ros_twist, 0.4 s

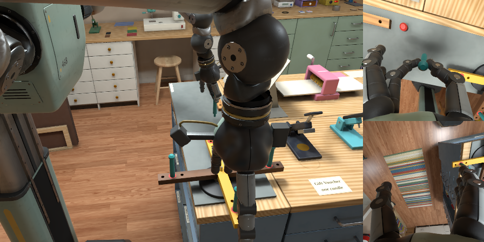R 483 -381 1204, 0 -1 -100, 0 100 -1, 126, tips 0 -75 145, 23 74 147, 0 74 147, -23 74 147. L 536 295 1017, 24 8 -97, 27 -96 -1, 7, tips 0 13 144, 23 -78 145, 0 -11 146, -23 -86 142. Base. Camera 401 -687 1544, 0 84 -54, 100 -1 -2

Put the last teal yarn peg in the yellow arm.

right_twist: {linear: {x: 0.000, y: -0.001, z: 0.000}, angular: {x: 0.00, y: 0.00, z: 0.00}}
right_gripper: {position: 0.126}
right_thumb: {thumb_x: 0.000, thumb_y: 0.000, thumb_z: 0.000}
right_index: {index_x: 0.000, index_y: 0.000, index_z: 0.000}
right_middle: {middle_x: 0.000, middle_y: 0.000, middle_z: 0.000}
right_ring: {ring_x: 0.000, ring_y: 0.000, ring_z: 0.000}
left_twist: {linear: {x: -0.059, y: -0.217, z: 0.032}, angular: {x: -0.01, y: -0.01, z: -0.46}}
left_gripper: {position: 0.000}
left_thumb: {thumb_x: 0.000, thumb_y: 0.000, thumb_z: 0.000}
left_index: {index_x: 0.000, index_y: 0.000, index_z: 0.000}
left_middle: {middle_x: 0.000, middle_y: 0.000, middle_z: 0.000}
left_ring: {ring_x: 0.000, ring_y: 0.000, ring_z: 0.000}
cmd_vel: {linear: {x: 0.000, y: 0.000}, angular: {z: 0.000}}
